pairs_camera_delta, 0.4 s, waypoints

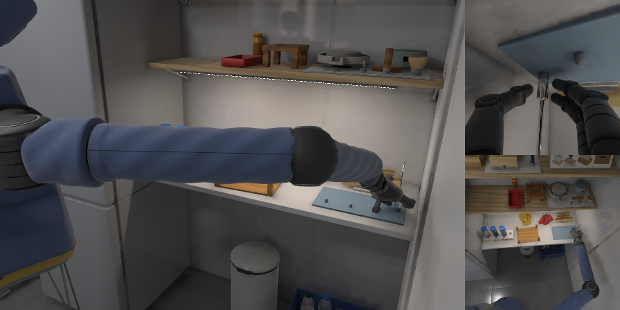R 591 166 1322, 62 37 69, -65 -26 72, 34, tips 0 -29 177, 15 27 178, -15 27 178. Base. Camera 652, 0 -94 -34

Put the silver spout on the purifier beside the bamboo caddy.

position x=+2 y=-1 z=+2 rotation rx=+0.0 ry=+0.0 rz=-0.1 grip=-27 thumb thumb_x=+0 thumb_y=+20 thumb_z=-5 index index_x=+0 index_y=-16 index_z=-3 middle middle_x=+0 middle_y=-16 middle_z=-3 | base forward=+0 left=+0 turn_left=+0.0
